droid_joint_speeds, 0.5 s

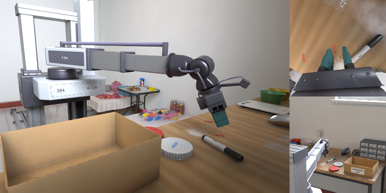R joints -18 161 163 10 -66 155, 800 274 62, 33 28 -90, 65 -76 1, 27. Torso joints 497. Camera 1084 -286 265, -75 62 -23, 63 78 4

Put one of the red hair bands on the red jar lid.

[-0.04, 0.003, 0.003, 0.06, 0.06, -0.05, 0.71, 0.000]
